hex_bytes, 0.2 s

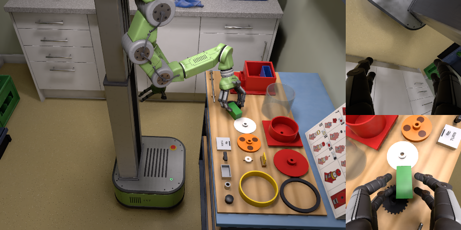R 299 1027 1115, 26 87 -42, -89 5 -46, 48, tips 18 -32 146, 18 32 147, -18 32 146, -18 -32 147. L -118 1348 1546, -43 87 26, -82 -25 -51, 126, tips 18 74 147, 18 -74 147, -18 -74 147, -18 74 147. Base. Camera 1939, 1 70 71, 100 -1 0

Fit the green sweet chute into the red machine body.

7E080289B8008008009F5800800800800800800800800800800800800800800800800800800000800800800800800800800800800800800800800800800
